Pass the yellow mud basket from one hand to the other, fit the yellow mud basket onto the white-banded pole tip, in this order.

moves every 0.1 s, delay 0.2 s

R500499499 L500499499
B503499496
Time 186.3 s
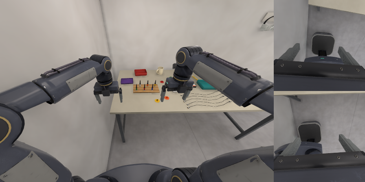C540 R548590336500600500600500509110e576538263 L462600341500600500600500509110e430538270

B511497487
B523493474
B534489461
B543485450
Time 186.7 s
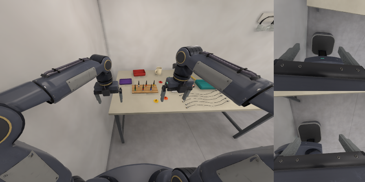C540 R548590337500600500600500509110e577538265 L462599342500600500600500509110e431538271

B551482440
L501500500 B557480432
B560479428
B563477426
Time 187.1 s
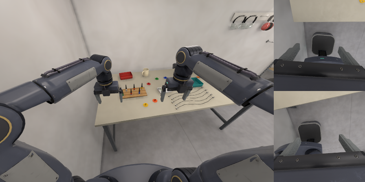C540 R548590336500600500600500509110e576538264 L462600341500600500600500509110e430538270

B563477426
B561478428
B554481436
B549483442
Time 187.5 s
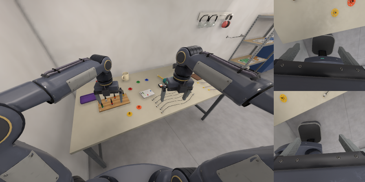C540 R548590336500600499600500509110e576538262 L462600341500600499600500509110e430538269

B539487453
B529490465
B519494478
hold
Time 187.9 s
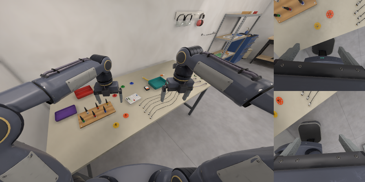C540 R548590335500600500600500509110e576538262 L462600340500600500600500509110e430538268

hold
hold
hold
hold
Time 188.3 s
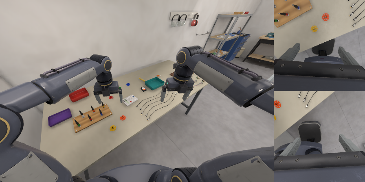C540 R548590336500600500600500509110e576538263 L462599341500600500600500509110e430538270

hold
hold
R498500498500500500460 L498499498500501500460
R488507499502498501460 L491500498501504499460
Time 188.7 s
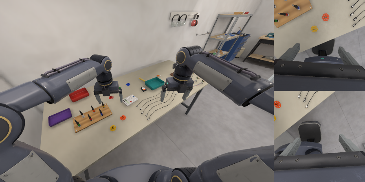C540 R548590336500600500600500509110e576538263 L462600341500600500600500509110e430538270

R476515500504495503460 L481501498502508499460
R465522499506493504500 L471502497502513499500
R457528499507491505460 L465502497503516498500
R453530499508490505460 L463503497503517498467
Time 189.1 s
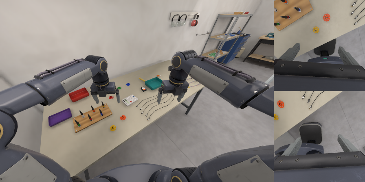C540 R539596336497600504599503515088e576538263 L455600341501600502600499497099e427538266

R453531500508490506468 L462503497503518498500
R453531500508490506500 L463502497503518498500
R453532500508489506500 L462502497503518498500
R454532499509488507500 L463503496503518498500
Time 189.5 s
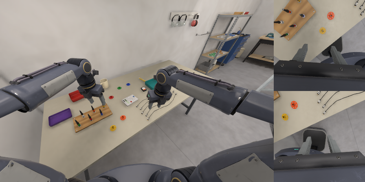C540 R520609337488598514595507529042e575538268 L440602340506600505596496472066e422538260

R455531500510488507500 L464503496503517498500
R455532500510488507500 L463502496504517499500
R454533500510487508500 L462502497504518499500
R456532500511487508500 L464502497503518498500
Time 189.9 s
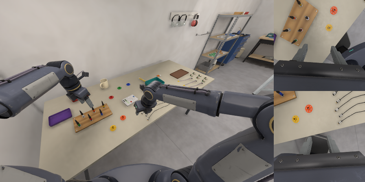C540 R500623337476594524588511547042e571539277 L424603339510599508585495448066e419538256

R457532500511487508500 L465502496502517498500
R460531499511486508500 L464502496503517499500
R463530499511486508500 L465503496503517499500
R472522499509489506500 L472502497503514499500
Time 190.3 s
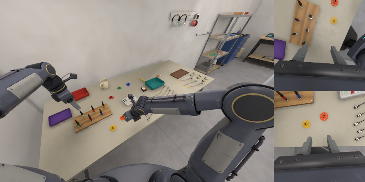C540 R482637337461586531576511565042e562541289 L408604338515598508569496428066e418539257

R481516499507492505500 L479501497502510499500
R486514499505493504500 L484500497501508499500
R486514498505492504500 L483501497501509499500
R485515498506492504500 L481501498502510499500
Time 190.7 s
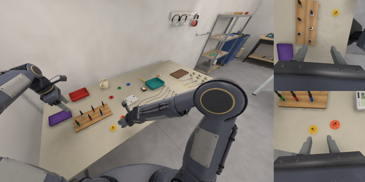C540 R472646337450580534565509575042e549541292 L398605337519598508556496417066e416540259

R484514498507492505500 L479501497502510499500
R485512500507492505500 L478501497502510499500
R487514501508491505500 L477501498502511499500
R487515500508490506500 L476501498502512499500
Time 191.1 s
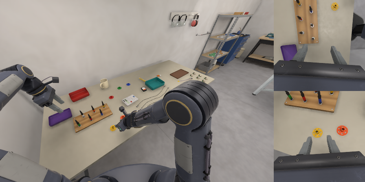C540 R466652337441573534555506583042e526542286 L389606336522597508542498410066e414542263

R489514499507492505500 L478501497502511499500
R493510499506494504500 L482501497502509499500
R497505499504496503500 L490500498501506500500
R500502499
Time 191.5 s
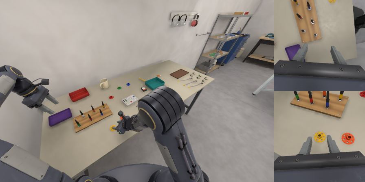C540 R461658337432565533544501590042e513548288 L379607335525597507528500404066e410545267

hold
hold
hold
hold
R501499499 L502498498
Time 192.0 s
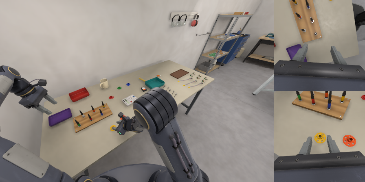C540 R460658337431564533543500590042e512549288 L378607335525597506525500403066e410545268

hold
R502498499 L502498498
R502499499
hold
hold
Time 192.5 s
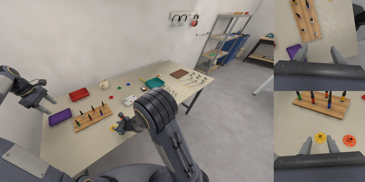C540 R460658337431564533543500590042e512549288 L378607335525597506525500403066e410545268

R495507502
R489515505e481514506
R486520507e476519508
R485521507e477520509
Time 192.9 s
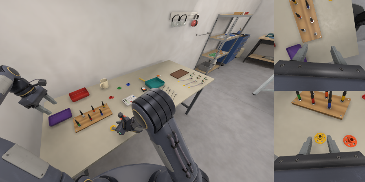C540 R458661338431564533543500590042e508551290 L378607335525597506525500403066e410545268

R488518505500500500500e482518509
R492515504e486515507
R495510502
R498506500
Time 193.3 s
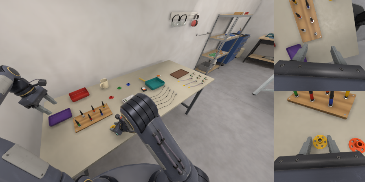C540 R453670340431564532543500591042e500559293 L378607335525597506525500403066e410545268

R500503499
hold
hold
hold
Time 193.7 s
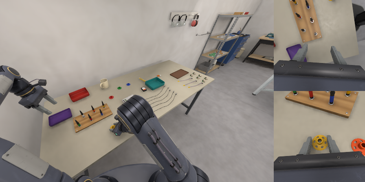C540 R452672341431564533543500590042e499561294 L378607335525597506525500403066e410545268

R501499499500500500460
R501499499500500500460
R501499500500500500460
R501499500500500500465
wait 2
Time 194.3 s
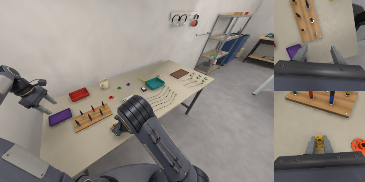C540 R452672341431564532543500590017e499561294 L378607335525597506525500403066e410545268

R499492499 L505500500
R496480500 L511502502
R490467499500495500500 L518505504
R484459499500488500500e536477503 L524507505
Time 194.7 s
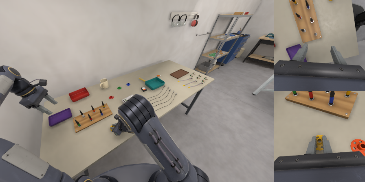C540 R451668341431564532543500590017e501558293 L380607336525597506525500403066e410545267

R479456500500483500500e539482508 L527509506
R476458501500482500500e530489508 L526509506
R471459501500481501500e514495504 L526510506
R468463501500481500500e495501499 L526509506
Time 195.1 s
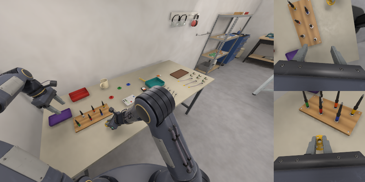C540 R442651341426564517523500597017e516550295 L390611338525597506525500403066e412543266

R464466501500480500500e483507498 L527509506
R461469501500481500500 L527509506
R461473502500483500500 L526508506
R464478502500485500500 L522507505
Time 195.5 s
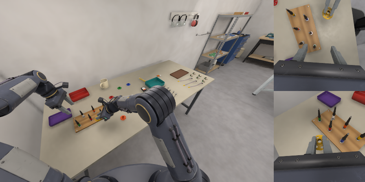C540 R426636342424564496494500600017e510553294 L401616341525597506525500403066e414542266

R469482502500487501500 L519506504
R477487502500491501500 L515505503
R485492501500495501500 L511502501
L505500500
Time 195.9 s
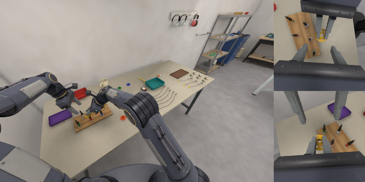C540 R413629344426565481476501597017e502561298 L409619343525597506525500403066e415542266

hold
hold
hold
L503512499500499499500
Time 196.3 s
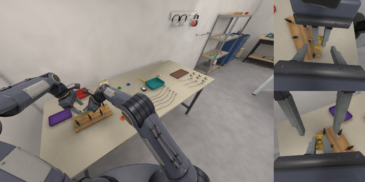C540 R411628344426564480474500597017e501562298 L410619344525597506525500403066e415542266

L506525499
R501499499 L507528500
L507523500
L506516500
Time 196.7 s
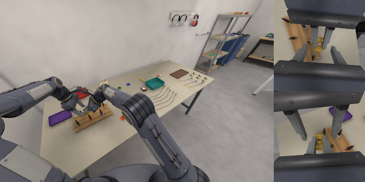C540 R411628344426564480474500597017e501562298 L412628344526596507526499404066e415543269

L504509500
L502504499
hold
L501499499
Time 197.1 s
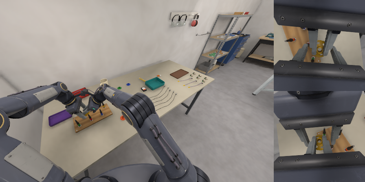C540 R411628344426564480474500597017e501562298 L413633344526596507526500404066e414544270

hold
L501499499500500500460
L501499499500500500460
L501499499500500500460
hold
L501499499500500500460
L501499500501500500460
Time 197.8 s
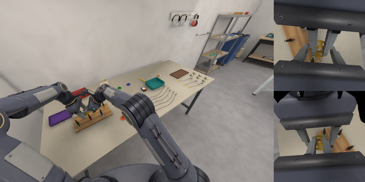C540 R411628344426564480474500597017e501562298 L413633344526596506526499404049e414544270

L501499499501500500490
L501499499500500501490
L501499499500500501490
hold
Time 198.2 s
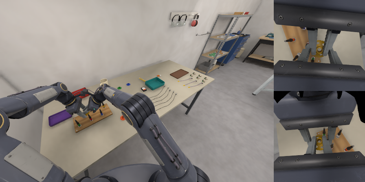C540 R411628344426564480474500597017e501562298 L413633344526596507526500404048e414544270

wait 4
R501499499500500500510
R501499499500500500507
hold
hold
hold
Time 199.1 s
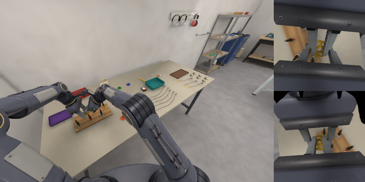C540 R411628344426564480474500597017e501562298 L413633344525596507526500404048e414544270

hold
R506494500
R516486503
R524479506
R528476507
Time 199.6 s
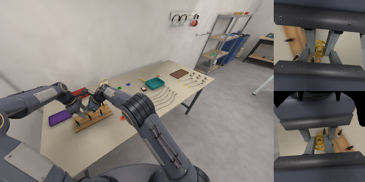C540 R412627344426564480474500597024e503560298 L413633344525597507526500404048e414544270

R525477506 L496499503500498500500
R520481504 L487498510500495500500
R513489502 L478498517500492500500
R506495501 L470499523500488500500
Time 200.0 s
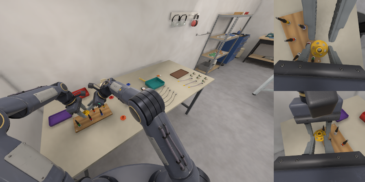C540 R423617347426564480474500597024e509555297 L411633345525597507528500404048e413545272

L467502526501485500500
R501499499 L468505525501484500500
L472508521501484500500
L476512518500484501500
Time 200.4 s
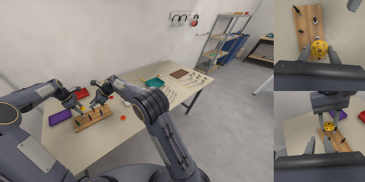C540 R425616348426564480474500597024e510555297 L399633355524596512545500411048e410550281

L481514514500485501500
L487514511501487500500
L492512507501490500500
L495510503500493501500
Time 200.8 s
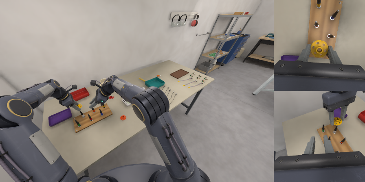C540 R425616348426564480474500597024e510554297 L389639363521596517564500423048e408555287

L498506501500496501500
L501502500500498500500
hold
hold
